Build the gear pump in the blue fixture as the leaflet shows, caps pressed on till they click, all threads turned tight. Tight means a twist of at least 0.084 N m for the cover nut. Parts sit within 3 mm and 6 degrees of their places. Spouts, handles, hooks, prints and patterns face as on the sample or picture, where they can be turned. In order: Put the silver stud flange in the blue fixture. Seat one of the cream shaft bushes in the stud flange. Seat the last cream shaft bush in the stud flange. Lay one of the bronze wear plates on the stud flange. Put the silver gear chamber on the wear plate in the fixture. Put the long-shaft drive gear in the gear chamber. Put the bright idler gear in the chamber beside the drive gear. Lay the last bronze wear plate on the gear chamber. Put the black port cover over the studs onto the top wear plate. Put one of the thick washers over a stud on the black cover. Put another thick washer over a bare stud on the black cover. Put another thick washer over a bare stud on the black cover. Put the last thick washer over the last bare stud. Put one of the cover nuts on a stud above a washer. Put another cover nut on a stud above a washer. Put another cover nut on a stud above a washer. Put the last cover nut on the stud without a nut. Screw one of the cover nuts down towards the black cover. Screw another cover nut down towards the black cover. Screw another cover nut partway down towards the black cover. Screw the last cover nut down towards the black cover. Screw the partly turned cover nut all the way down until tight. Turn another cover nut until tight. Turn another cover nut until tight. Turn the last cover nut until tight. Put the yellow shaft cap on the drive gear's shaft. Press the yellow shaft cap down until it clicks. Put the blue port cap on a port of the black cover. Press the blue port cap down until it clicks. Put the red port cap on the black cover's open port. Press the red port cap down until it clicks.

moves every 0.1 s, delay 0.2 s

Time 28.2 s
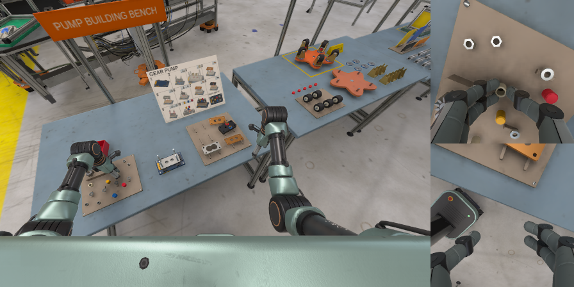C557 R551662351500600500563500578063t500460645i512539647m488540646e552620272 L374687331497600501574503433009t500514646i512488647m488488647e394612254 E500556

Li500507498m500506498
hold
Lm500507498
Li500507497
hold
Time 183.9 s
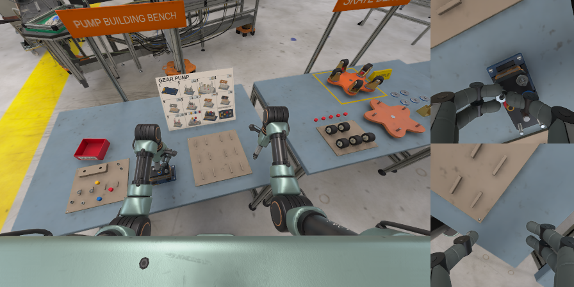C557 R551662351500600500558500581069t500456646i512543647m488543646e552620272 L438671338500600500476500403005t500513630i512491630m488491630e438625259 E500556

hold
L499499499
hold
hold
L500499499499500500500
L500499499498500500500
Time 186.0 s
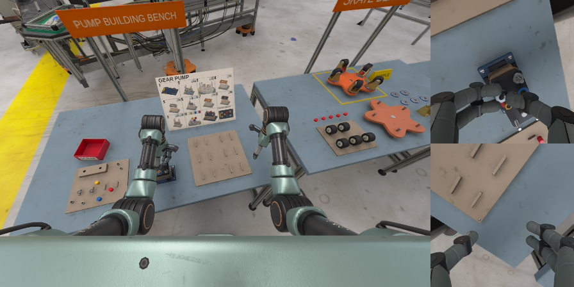C557 R551662351500600500558500581069t500456646i512543647m488543646e552620272 L438671337496597477476476406005t500513630i512491630m488491630e440620272 E500556

L500500499496500501500
L500500499497500501500
L500500500498500501500
L501500500
hold
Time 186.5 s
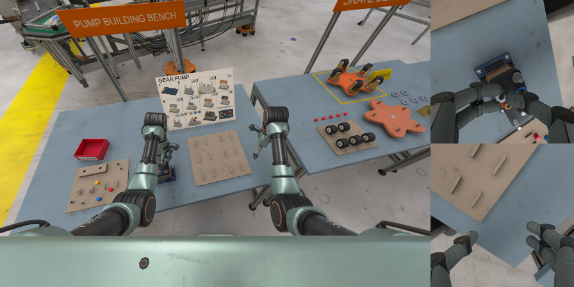C557 R551662351500600500558500581069t500456646i512543647m488543646e552620272 L438671338494595469477469408005t500513630i512491630m488491630e441619276 E500556

hold
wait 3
L499500498
L499502497
L499504497
L500504498
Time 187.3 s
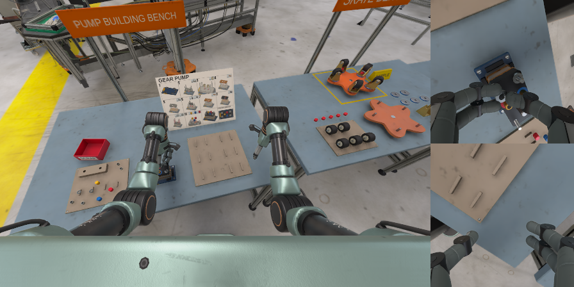C557 R551662351500600500558500581069t500456646i512543647m488543646e552620272 L438672337493595469477469408005t500513630i512491630m488491630e441619275 E500556

L500504499i500501501
L500505499t500497498i500500501
Lt500499499m500501500
L500500499500500500500t500501500i500500499m500499500
Lt500502500i500498499m500498500
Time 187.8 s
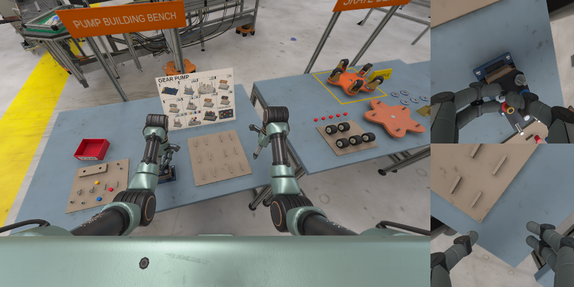C557 R551662351500600500558500581069t500456646i512543647m488543646e552620272 L438675337494595469477468408005t500513630i512491631m488491630e441619275 E500556

Lt500504500i500497499m500496500
Lt500505500i500495500m500496500
Li500494500m500494500
Li500495501
hold
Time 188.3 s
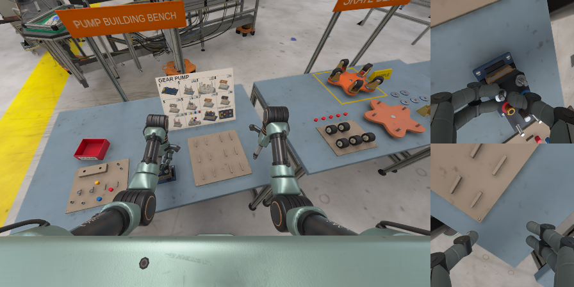C557 R551662351500600500558500581069t500456646i512543647m488543646e552620272 L438675337493595469477468408015t500518630i512486630m488486631e441619276 E500556

hold
hold
hold
L500493499
L500488499t500503500i500496500m500496500
L500490500t500504500i500495500
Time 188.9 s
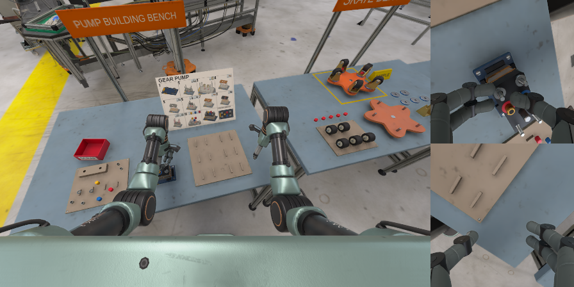C557 R551662351500600500558500581069t500456646i512543647m488543646e552620272 L438674337493595469477468408018t500518629i512483631m488483631e441619276 E500556

Li500496500
Lm500498500
hold
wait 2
L500499498502500500500
L500498498504500499500
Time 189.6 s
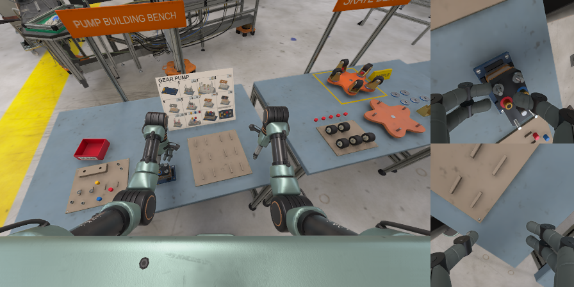C557 R551662351500600500558500581069t500456646i512543647m488543646e552620272 L438672338493595469477468408027t500522629i512479631m488479631e441618276 E500556

L500497498507500498500
L499496498509500498500
L499497497512500498500
L500496497514500497500
L500496497513500497500
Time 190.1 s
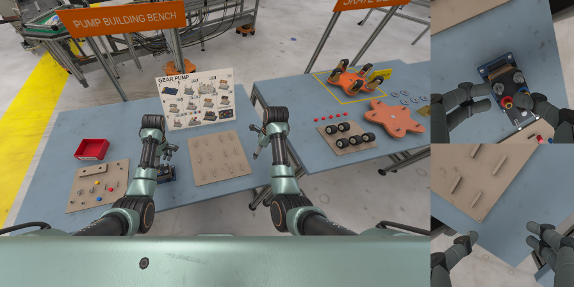C557 R551662351500600500558500581069t500456646i512543647m488543646e552620272 L438671337497599484476484404027t500522629i512479631m488479631e440622269 E500556

L499496498512500498500
L500498498508500498500
L500498499505500499500
hold
L500499499
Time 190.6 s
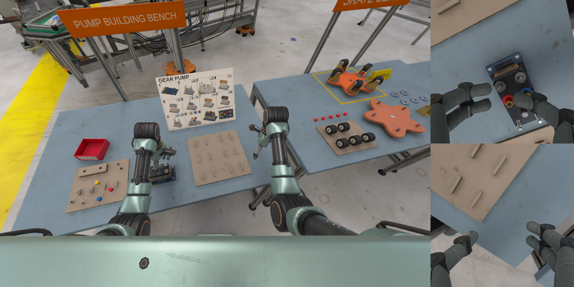C557 R551662351500600500558500581069t500456646i512543647m488543646e553620273 L438670338500600500476500403027t500522629i512479631m488479631e438625260 E500556

hold
hold
L496496497500503500500
L488494495500507500500
L473495491501511500500
L458498487500513500500
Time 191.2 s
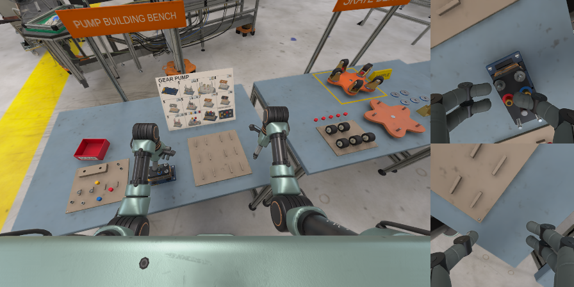C557 R551662351500600500558500581069t500456646i512543647m488543646e552620272 L434668336500600500470500405027t500522629i512479631m488479631e436626258 E500556

L445500482500517500500
L438501480500521500500
L434506479500524500500
L435510479500524500500
L436514479500524500500
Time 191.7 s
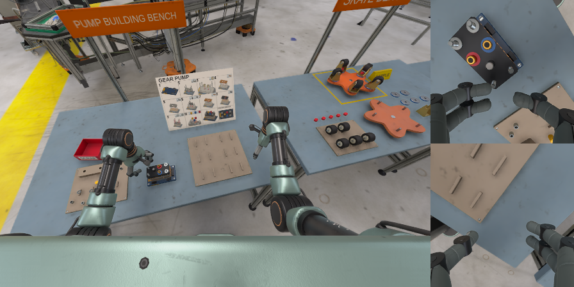C557 R552662351500600500558500581069t500456646i512543647m488543646e553620273 L406670328500600500439500421027t500522629i512479631m488479631e407621249 E500556

L437516480500524500500
L439516481500523500500
L438516480500523500500
L437516479500523500500
L439515480500523500500
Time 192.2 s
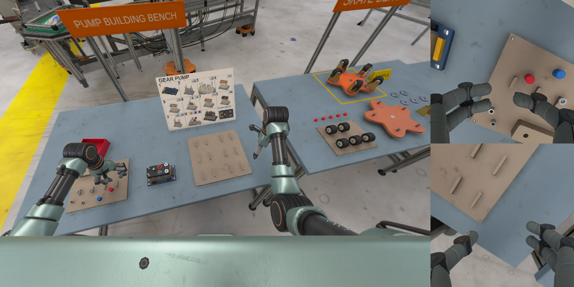C557 R552662351500600500558500581069t500456646i512543647m488543646e553620273 L376678319500600500414500448027t500522629i512479631m488479631e384606241 E500556

L443514481500522501500
L453513485501518501500
L469513489501512501500
L487512495500506501500
L498508498
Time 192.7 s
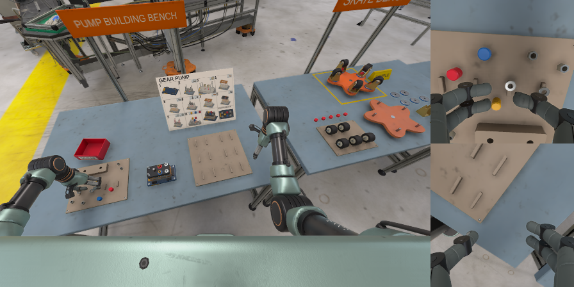C557 R552662351500600500558500581069t500456646i512543647m488543646e553620273 L350686311500600500402501479027t500522629i512479631m488479631e378599241 E500556

L501502499
hold
L501498498500500500500
hold
L501499499
L502501499
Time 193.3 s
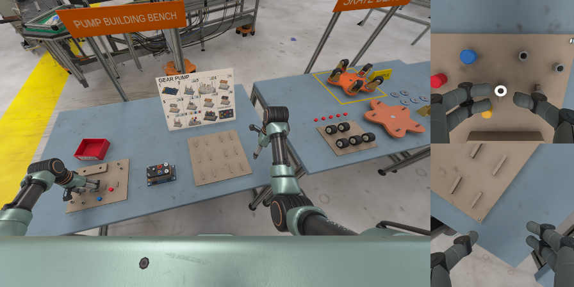C557 R552662351500600500558500581069t500456646i512543647m488543646e553620273 L349688311500600500402500481027t500522629i512479631m488479631e379601242 E500556

L503504499
L503506498
L502506499
hold
hold
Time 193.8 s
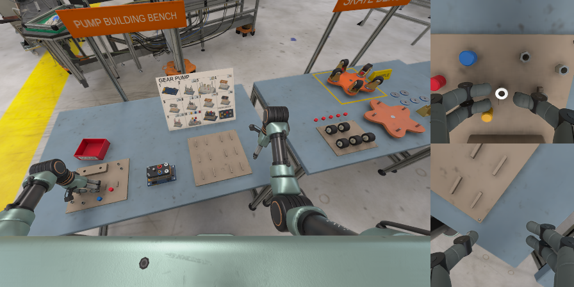C557 R552662351500600500558500581069t500456646i512543647m488543646e553620273 L350691310500600500402500481027t500522629i512479631m488479631e380602243 E500556

hold
hold
hold
L501498498
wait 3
Lt500494500i500505500m500505500
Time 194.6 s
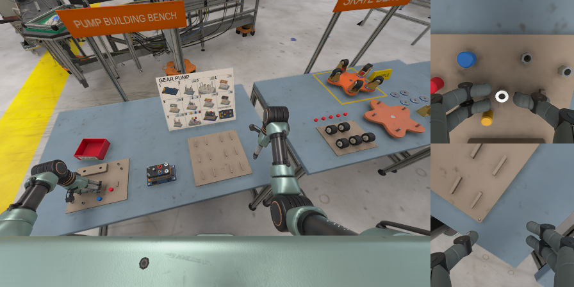C557 R552662351500600500558500581069t500456646i512543647m488543646e553620273 L350691310500600500402500481027t500522629i512479631m488479631e380602243 E500556

hold
Li500505500m500505500
Lt500497500i500505500m500505500
Lt500498500i500505500m500505500
Lt500498500i500505500m500505500
Lt500497500i500505500m500505500
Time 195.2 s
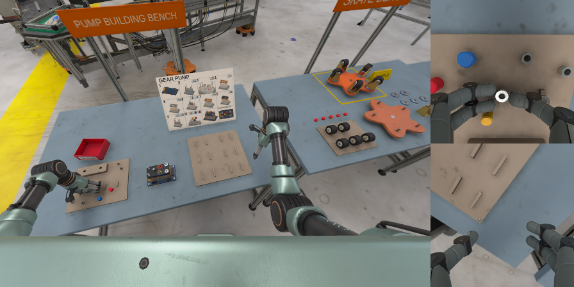C557 R552662351500600500558500581069t500456646i512543647m488543646e553620273 L350691310500600500402500481013t500516630i512486631m488486631e380602243 E500556

Lt500496500i500505500m500505500
Lt500496500i500505500m500505500
Lt500500499i500501499m500501499
Lt500498498i500502498m500502498
Lm500502498
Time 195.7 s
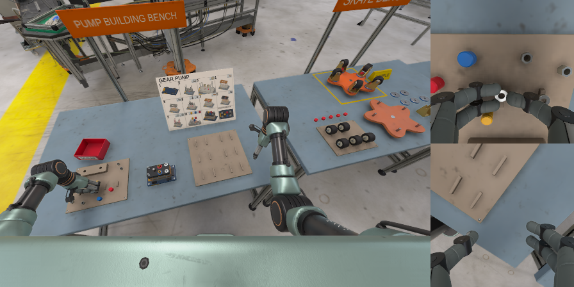C557 R552662351500600500558500581069t500456646i512543647m488543646e553620273 L350691310500600500402500481007t500514630i512490631m488490631e380602243 E500556

Lt500496498i500503499m500503499
hold
hold
L502495499
L502490499
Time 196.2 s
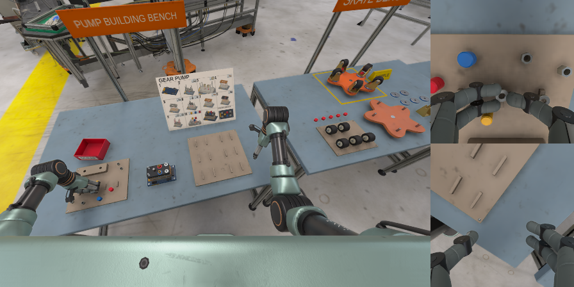C557 R552662351500600500558500581069t500456646i512543647m488543646e553620273 L350691310500600500402500481006t500514630i512491631m488491631e380602243 E500556

L502486499
L503486499500499500500
L507486500500495500500
L512487501500488500500
L523488503500476500500
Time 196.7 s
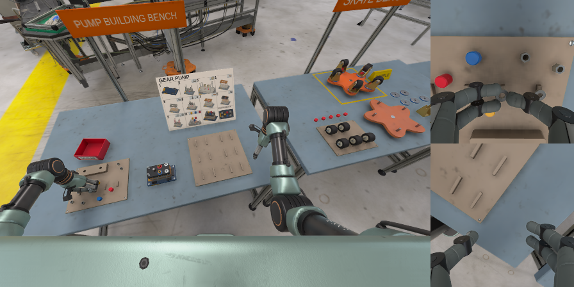C557 R552662351500600500558500581069t500456646i512543647m488543646e553620273 L352685311500600500403500477006t500514630i512491631m488491631e377599240 E500556

L535487506501464500500
L542487508500457500500
L546487508500454499500
L548486508500452499500
L548486508500451500500
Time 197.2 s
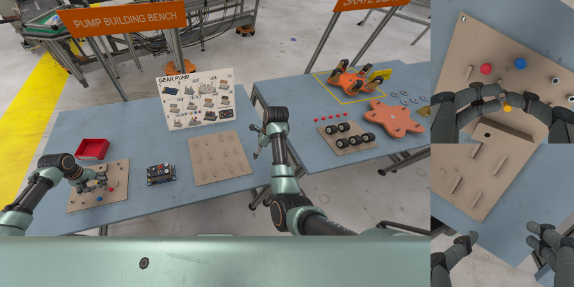C557 R552662351500600500558500581069t500456646i512543647m488543646e553620273 L368679314500600500432500427006t500514630i512491631m488491631e379601237 E500556

L549486508500449500500
L550486509500449500500
L550486509500449499500
L553485510500447499500
L553485509500447500500
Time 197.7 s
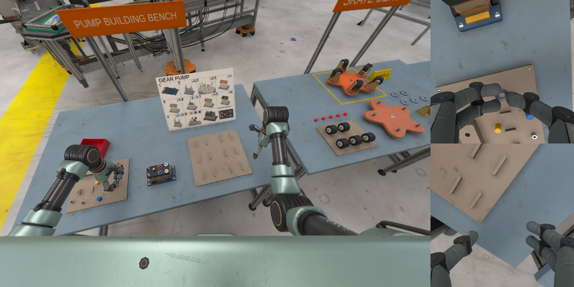C557 R552662351500600500558500581069t500456646i512543647m488543646e553620273 L395672319500600500521500402006t500514630i512491631m488491631e389611239 E500556

L553486509500447500500
L547490508500451500500
L541494507500456500500
L530500504500467500500
L516507502500483500500
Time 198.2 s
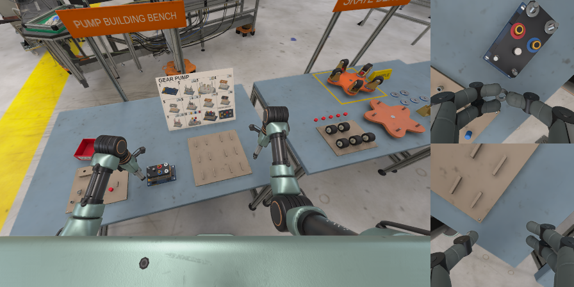C557 R551662351500600500558500581069t500456646i512543647m488543646e552620273 L418667324500600500587500451006t500514630i512491631m488491631e412623245 E500556

L505510500
hold
L500502499500500500500
hold
L501499499
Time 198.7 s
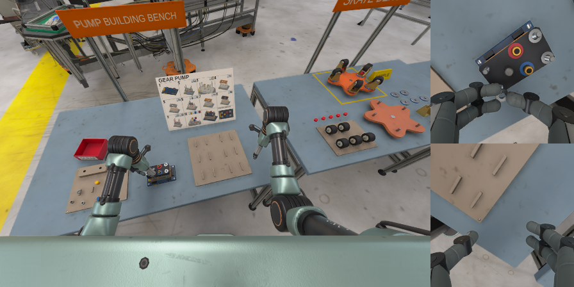C557 R552662351500600500558500581069t500456646i512543647m488543646e553620273 L421671324500600500591500459006t500514630i512491631m488491631e418625246 E500556

hold
L500499499500500499500
L499499499500500497500
L499500499499500496500
L499500499499500495500
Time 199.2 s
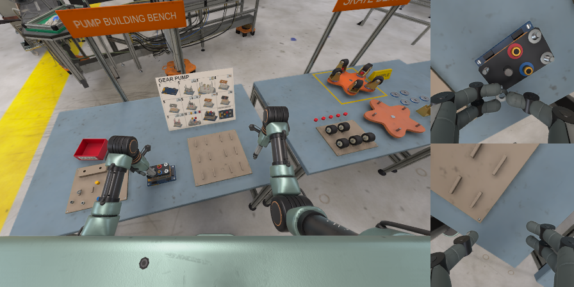C557 R551662351500600500558500581069t500456646i512543647m488543646e553620273 L421671324502600500591498459006t500514630i512491631m488491631e416625246 E500556

L500500499499500495500
L500499499499500495500
L500499499498500495500
L500500500498500495500
L500500500499500495500
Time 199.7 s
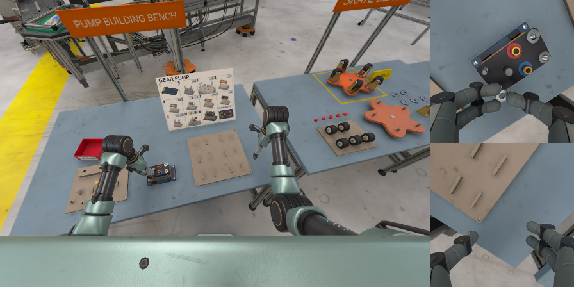C557 R552662351500600500558500581069t500456646i512543647m488543646e553620273 L421671324511599497591489459006t500514630i512491631m488491631e412623247 E500556

L500500499499500495500
L499500498499500495500
L500500499499500496500
L500501499499500497500
L500502499
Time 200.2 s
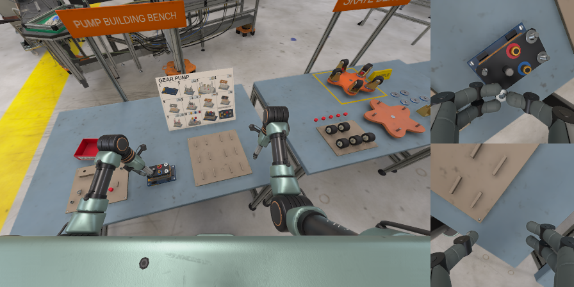C557 R552662351500600500558500581069t500456646i512543647m488543646e553620273 L421671324519598495590481460006t500514630i512491631m488491631e408622248 E500556

L500504499500500499500
L501504499
L501505499i500503498m500501500
L501505499
L500505499
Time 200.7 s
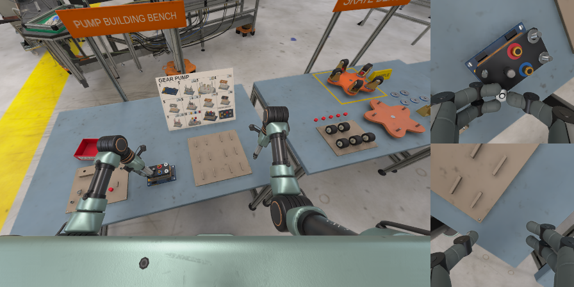C557 R552662351500600500558500581069t500456646i512543647m488543646e553620273 L421674324520598494589479460006t500514630i512491631m488491631e408622248 E500556

L500504499t500497498
Lt500499500i500501500m500501500
L501500499t500501500i500499500m500499500
Lt500502500i500497500m500497500
Lt500504500i500496500m500496500
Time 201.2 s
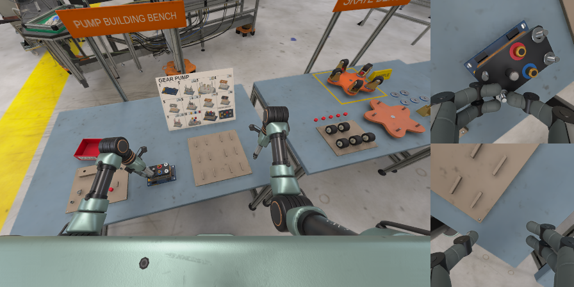C557 R552662351500600500558500581069t500456646i512543647m488543646e553620273 L421676324520598495589479460006t500514630i512491631m488491631e409622248 E500556

Lt500505500i500495500m500495500
Lt500503500i500494500m500492500
Li500494500
Li500494501m500496500
Lm500499500
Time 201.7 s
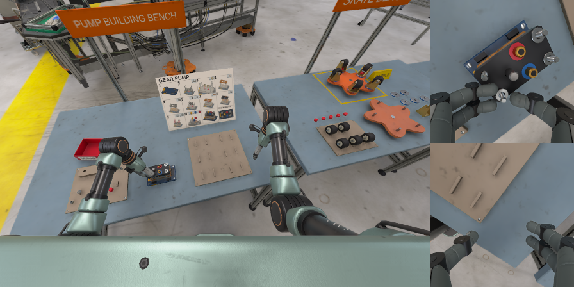C557 R551662351500600500558500581069t500456646i512543647m488543646e553620273 L421676324520598495589479460017t500518630i512485630m488484630e409622248 E500556

hold
Lm500501500
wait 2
L500494499
L500488499t500504500i500493502m500496500
L498481499501500502500i500495501
L495479498502499506500i500498500m500496500
L494486497503498511500
